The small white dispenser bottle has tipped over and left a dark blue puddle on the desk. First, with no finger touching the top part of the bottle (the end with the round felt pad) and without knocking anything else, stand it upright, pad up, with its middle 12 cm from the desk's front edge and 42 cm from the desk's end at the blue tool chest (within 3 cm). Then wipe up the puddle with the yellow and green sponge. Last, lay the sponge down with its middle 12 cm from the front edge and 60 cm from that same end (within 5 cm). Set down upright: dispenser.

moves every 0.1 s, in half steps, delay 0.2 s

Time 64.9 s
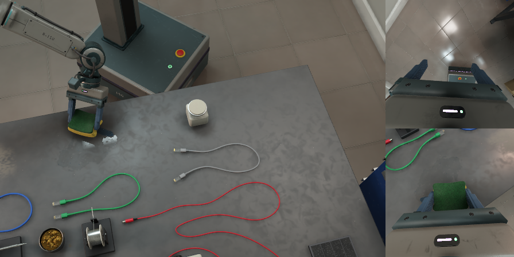C563 R423803407481574436404500529073e360713462 L634781541500600500447500415110e559746588

R534504492
R542500490
R544498488
R545498488
R545498486
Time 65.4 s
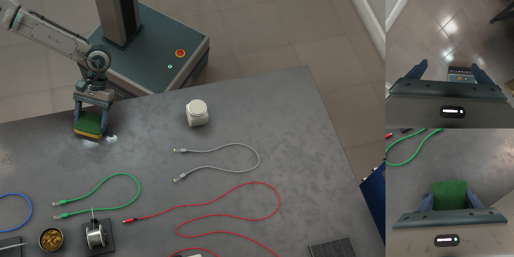C563 R428805406480574436404500529074e363725467 L634781541500600500447500415110e559746588

R545498486
R545498486
R545498488
R545498488
R544498488
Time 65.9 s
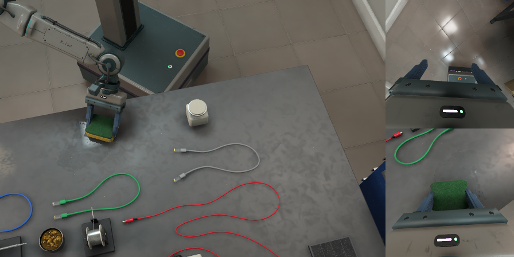C563 R438806403481574436404500529074e370737471 L634781541500600500447500415110e559746588

R544498488
R542498488
R538498488
R528498493
hold
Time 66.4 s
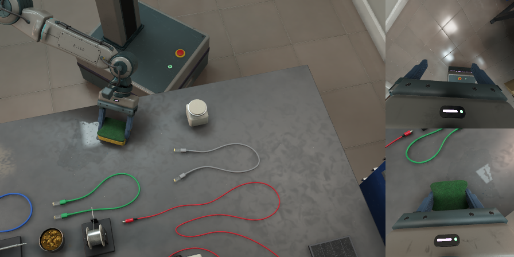C563 R447806401481574436404500529074e378746473 L634781541500600500447500415110e559746588

hold
R500498500
hold
hold
hold
